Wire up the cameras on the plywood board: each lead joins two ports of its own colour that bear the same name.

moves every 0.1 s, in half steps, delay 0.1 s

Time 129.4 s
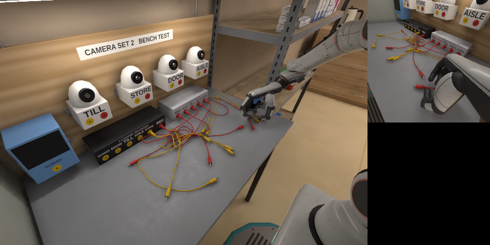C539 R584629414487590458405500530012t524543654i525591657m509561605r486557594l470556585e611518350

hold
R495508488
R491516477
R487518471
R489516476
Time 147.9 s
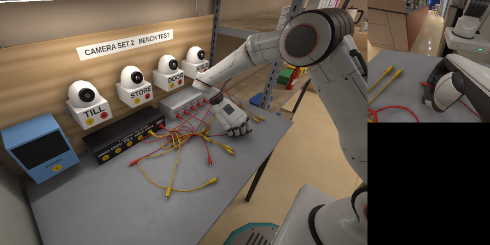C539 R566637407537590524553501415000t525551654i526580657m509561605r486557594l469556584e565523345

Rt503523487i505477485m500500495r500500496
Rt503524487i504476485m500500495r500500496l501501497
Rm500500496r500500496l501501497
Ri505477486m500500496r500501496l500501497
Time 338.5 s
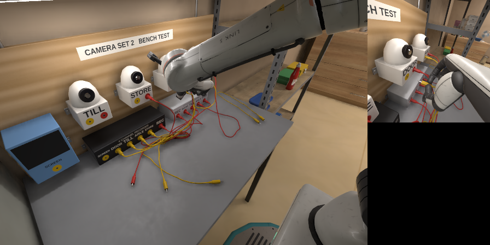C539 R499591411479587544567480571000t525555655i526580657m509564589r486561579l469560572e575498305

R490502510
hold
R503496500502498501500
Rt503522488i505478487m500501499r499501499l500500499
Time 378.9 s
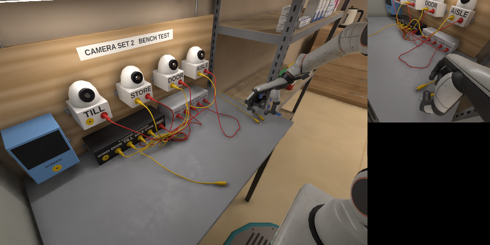C539 R594629426486592464406500535023t523536654i524597657m509562605r486557594l470556584e615522353

hold
R497498497
hold
hold
R495498496
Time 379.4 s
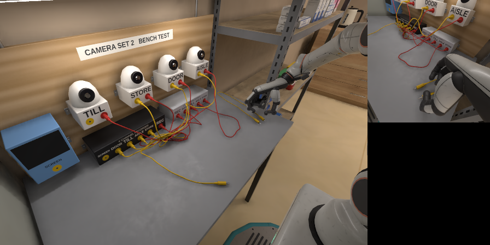C539 R594629426486593465407500536023t523536654i524597657m509562605r486557594l470556584e616522353

hold
hold
hold
R493506489
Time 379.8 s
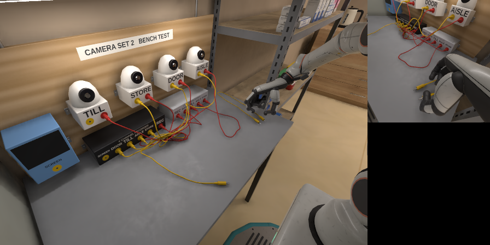C539 R593629426487593465407500536023t523536654i524597657m509562605r486557594l470556584e615522353

R488514480500498500500
R485516475
R486516479
R491518485
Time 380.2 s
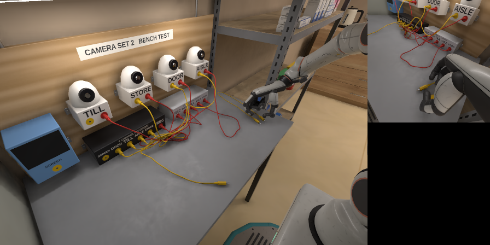C539 R592631423487593465406500535023t523536654i524597657m509562605r486557594l470556584e614521352

R497520495
R500520497
R500516497
R501508498
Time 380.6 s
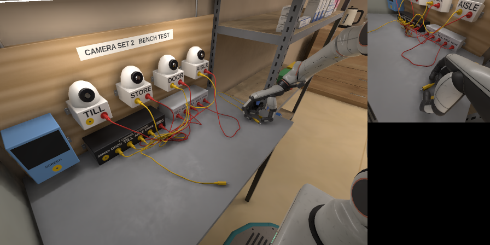C539 R590636421487593465406500535023t524536654i524597657m509562605r486557594l470556584e614521353

hold
hold
hold
Rt500503500i500498500
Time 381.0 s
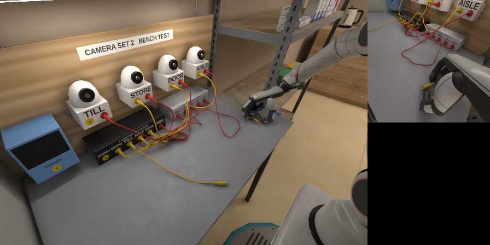C539 R590637421487593465406500535023t524536654i524597656m509562605r486557594l470556584e614522353

Rt500505500i500495500
hold
Rt500503500i500496500
Ri501496500
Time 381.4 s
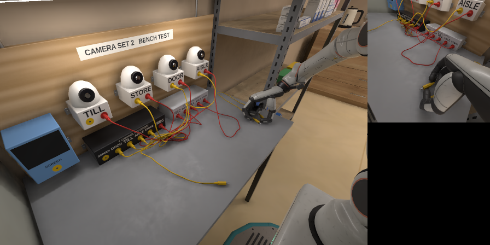C539 R590637421487593465406500535017t525540654i524593656m509562605r486557594l470556584e614522353

Rt500502500i501496500
Rt499502501i500496501
Rt499503501i500496501
Rt499504500i500496500
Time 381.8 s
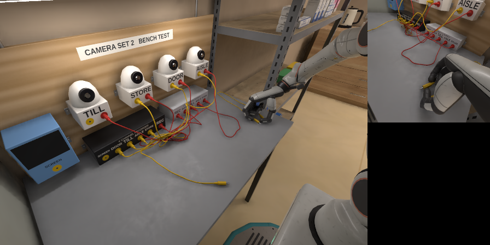C539 R590637421487593465406500535013t525542654i525589656m509562605r486557594l470556584e614522353

Ri500495500
Rt499504500i500495500
Ri501495500
Rt500504500i501495500
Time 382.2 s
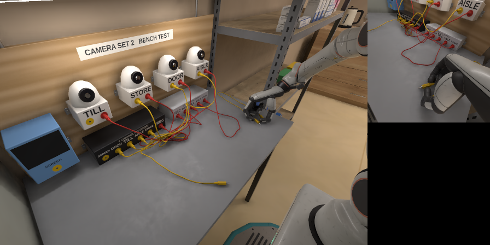C539 R590637421487593465406500535006t525546654i525584657m509562605r486557594l470556584e614522353

Rt500504500i500500499
Rt500499500i500499500
Rt500507497i501491496m500500498r500500498l500500499
Rt501516492i503482490m500500495r500500496l500500496
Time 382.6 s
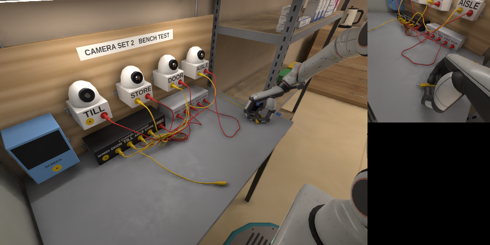C539 R590637421487593465406500535001t525549654i526582656m509562605r486557594l470556584e614522353

Rt503525487i505477485r500500496l501500496
Rt502520490i503483490m500500495r500500496l501501496
Rt501518492i503484492m500500496r500500496l501501496
Rt500513494i501488494m500500496r500501496
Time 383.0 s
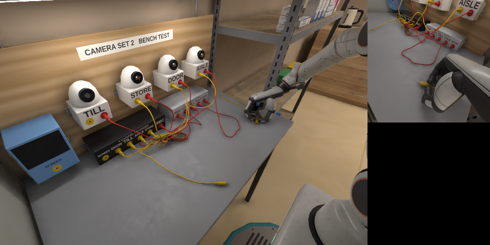C539 R590637421487593465406500535000t526551653i527577655m509562599r486557589l470556580e614522353

Rt501512494i500489495m500500496r500501496l500501497
Rt501515493i501487493m500500496r499501496l500501497
Rt502517491i503484491m500500496r499501496l500501497
Rt501511495i502490495m500500499r500500499l500500499
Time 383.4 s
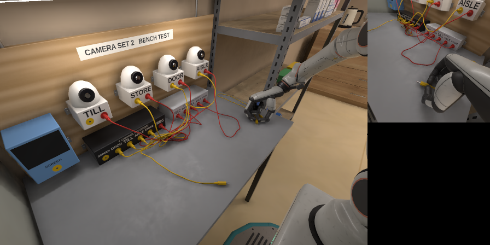C539 R590637421487593465406500535000t525551654i526577656m509562594r486558584l470558575e614522353

R500498497t500502499i500498499m500500502r501500502l500499501
Rt499499500i499501500l500499502
Rt500498500i500501500
R500498497t500498500i500502500
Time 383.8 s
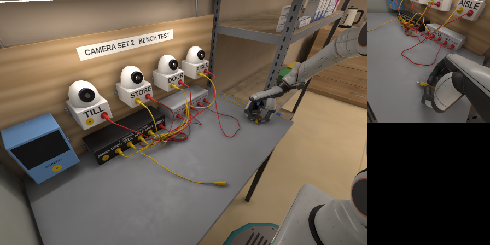C539 R590637421487593465406500535000t525550654i526578656m509562594r487558584l469557575e614522353

R498500490t500498500i500502500
R497502487t500494500i499508500m500500503r499499503l501500502
R498500490i499508500l501498504
Rt499494501i499505501m500500508r499499503l501497504
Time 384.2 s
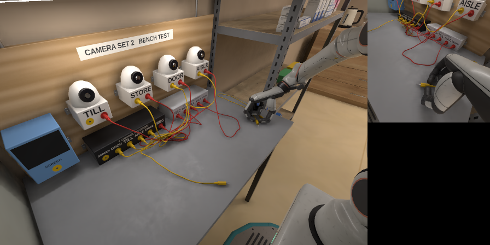C539 R590637420487593465406500535003t525548654i526582656m509562595r487557585l469557577e614521353

Rt499495501i499502501m500500508r500500503l501498504
Rt498496501m500499505r500500503
Rt498500501m500500503r500501505l500501504
Rt499506501i500496501
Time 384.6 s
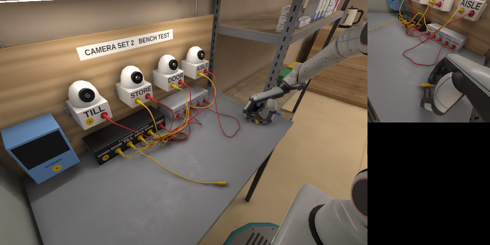C539 R590637420487593465406500535011t525542654i525587656m509562603r486557589l470554581e614521352

hold
Rt500505500i500495500
Rt500503500i501495500
Ri501495500
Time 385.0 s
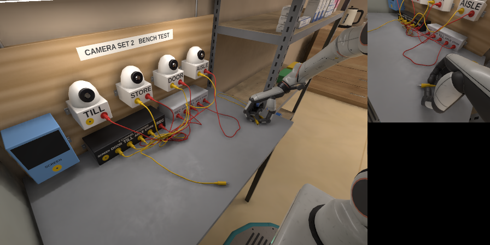C539 R590637420487593465406500535003t524548654i525583657m509561605r486557594l470555585e614521352

Rt500503500i501495500
Rt500504498i500495497m500500499r500500499l500500499
Rt501514493i502487492m500500496r500500496l500501497
Rt503523488i505479486m500499495l501501496
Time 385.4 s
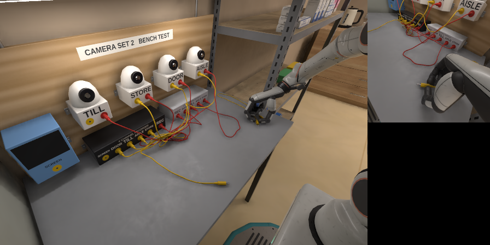C539 R590637420487593465406500535000t525550654i526579657m509561605r486557593l470555584e614521352

Ri504481488m500500495r500500496l501501496
Rt502519491i504483491m500500495r500500496l501501496
Rt501515493i503487493m500500496r500501496
Rt500511495i502490495m500500496r500501496l500501497
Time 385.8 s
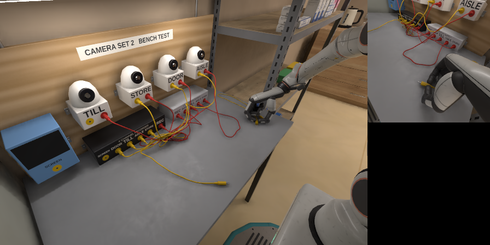C539 R590637420487593465406500535000t526552654i526577655m509561598r486558588l470557579e614521352

Rt500514494i502488494m500500496r500501496l500501497
Rt501517491i502484491m500500496r500501496l500501497
R500498497t502520489i504482489m500500496r499501496l500501497
R497486495t502523487i504479487m500501497r499501497l500501497
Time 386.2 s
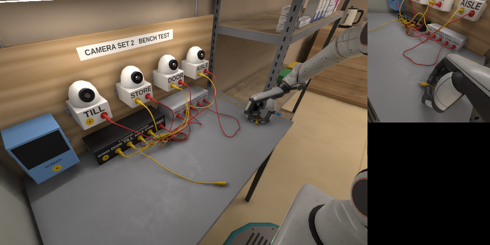C539 R590637420487593465406500535000t525551654i526577656m510561593r486559583l470558575e614521352

R492470488500500497500t502522488i504480488m500502498r499502498
R486456483497502495500t501518491i503484491m500501497r500502498l500501498
R479450475494504492500t501514493i502487493m500501497r500502498l500501498
R469440462487506487500t501515492i502486492m500502498l500500499
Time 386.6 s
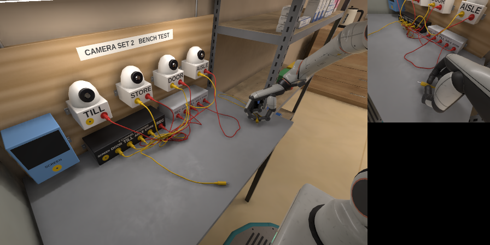C539 R588632418488593464407502535000t525552654i527577656m509563589r486561579l469560572e613517349

R458434447481508482500t502518490i502484490m500501500
R449434440478510479500t502520489i502481489m500500501l501499501
R444438436477512478500t503523488i503479487r500500501
R441446433476512475500t503525486i505477485m500500501
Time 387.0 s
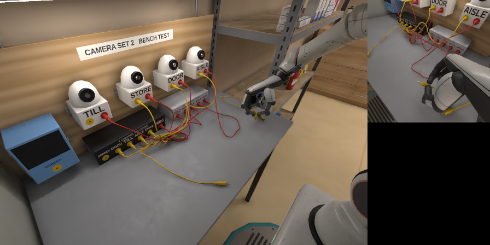C539 R580618407497588453410518540000t525552654i527578656m509564588r486561578l468560571e606507338

R439452432476514473500
R438460434478514469500
R438464437481514469500
R440472438484514469500
